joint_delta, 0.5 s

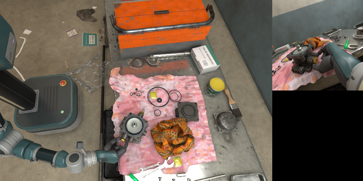R joints -12 29 26 92 94 -31 -5, 517 -401 34, 65 61 -45, 75 -61 27, 19, tips 14 23 124, 17 70 126, 7 44 76, -10 41 67, -21 40 60. Torso joints 357. Camera 553 -514 862, 8 40 -91, 99 -15 2

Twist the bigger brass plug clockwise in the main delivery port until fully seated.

R500500500500500500500483t487513499i513488499r500500499l500500500
